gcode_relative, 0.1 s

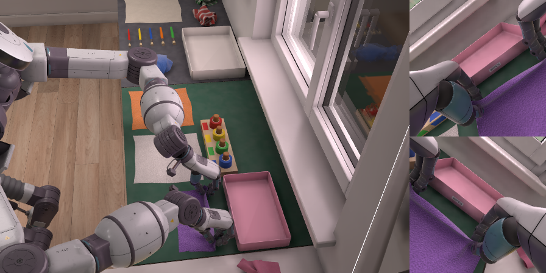R 807 -330 31, 0 0 -100, 98 22 0, 0, tips 22 48 152, 30 68 154, 6 68 153. L 786 -136 31, 0 0 -100, -100 0 0, 0, tips 22 -50 151, 30 -70 153, 6 -66 153. Base. Camera 675 -1175 1287, 7 72 -69, 100 -6 4

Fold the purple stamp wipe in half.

T1 M100 (thumb) -0.4 -2.9 0.9
T1 M100 (index) -0.3 2.9 0.5
T1 M100 (middle) -0.1 2.4 0.4
T2 M100 (thumb) -0.3 3.1 0.5
T2 M100 (index) -0.3 -2.5 0.4
T2 M100 (middle) -0.1 -1.6 0.8
